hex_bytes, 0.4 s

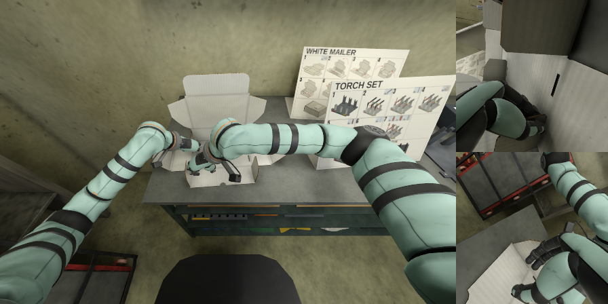R -76 424 260, 7 96 26, -99 9 -7, 34, tips 13 16 105, 18 62 105, 3 63 105. L -140 470 394, -11 83 55, -99 -8 -7, 0, tips 11 -32 105, 17 -43 105, 3 -43 105. Base. Head 0 43. Camera 487, 0 78 63, 100 0 0

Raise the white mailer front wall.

A338239287FEA657F694C80080080080080080080080080080C8028247FFAAC7F3FFF800800800800800800800800800800800800800800
